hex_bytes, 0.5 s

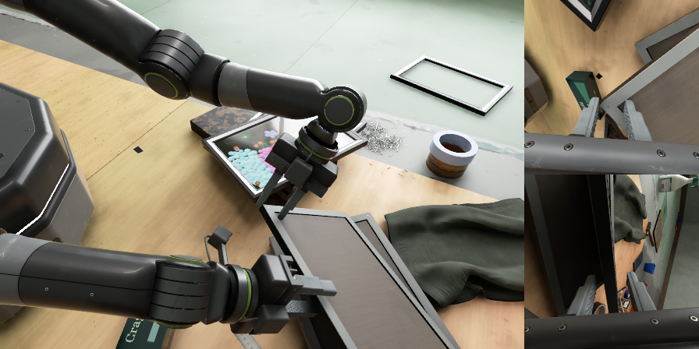R 77 480 227, 83 52 20, 48 -85 21, 40. L 18 470 395, -49 84 -21, 83 38 -40, 33. Camera 647, 0 70 71, 100 0 0

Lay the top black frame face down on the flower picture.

7FB802807800800800E14800800800800800800FFC
